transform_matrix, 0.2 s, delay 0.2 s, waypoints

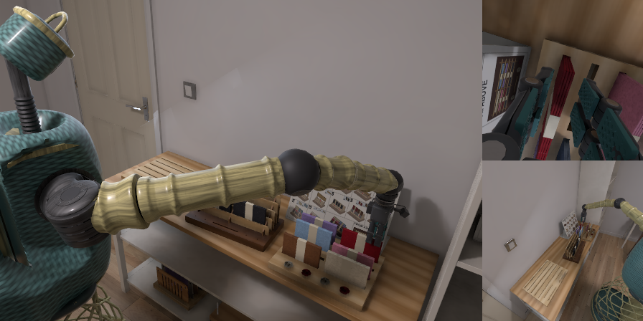R 944 -557 913, -1 0 -100, -97 -24 0, 32. Base. Camera -136 -992 1744, 61 65 -45, 74 -67 3
matrix: 0.239 -0.971 -0.005 0.944 -0.971 -0.239 0.003 -0.557 -0.004 0.004 -1.000 0.913; gripper: 0.032
base: 0.000 0.000 0.000

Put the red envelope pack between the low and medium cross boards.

matrix: 0.248 -0.969 0.001 0.944 -0.969 -0.248 -0.001 -0.556 0.001 -0.001 -1.000 0.894
